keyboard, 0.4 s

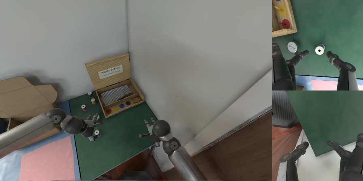R 107 723 251, -3 98 20, -25 -20 95, 50, tips 0 -35 145, 23 103 129, 0 33 146, -23 102 129. L -258 718 281, 11 96 27, 22 24 -95, 49, tips 0 34 145, 23 -102 130, 0 -32 146, -23 -103 129. Base. Head 0 49. Camera 792, 0 76 65, 100 0 0

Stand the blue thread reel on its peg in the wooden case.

R> x1 L> d1 f5 w1 k1 e3 j7
